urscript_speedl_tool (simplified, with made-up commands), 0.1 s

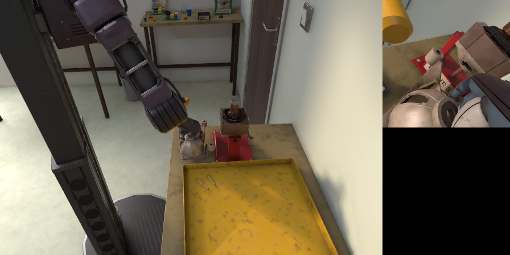R -28 692 794, -1 100 -2, 98 2 20, 32, tips 13 9 104, 13 69 105, 6 38 52, -8 36 47, -18 35 42. Base. Camera 767, -3 62 78, 100 4 0

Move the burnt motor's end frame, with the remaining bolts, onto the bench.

speedl(in_tool([0.000, 0.000, 0.043, 0.00, 0.00, 0.00]), a=5)
rq_move(202)
set_thumb([0.000, -0.011, 0.000])
set_index([-0.001, 0.017, 0.009])
set_middle([0.000, 0.000, 0.000])
set_ring([0.000, 0.000, 0.000])
set_little([0.000, 0.000, 0.000])
set_base([0.000, 0.000, 0.00])
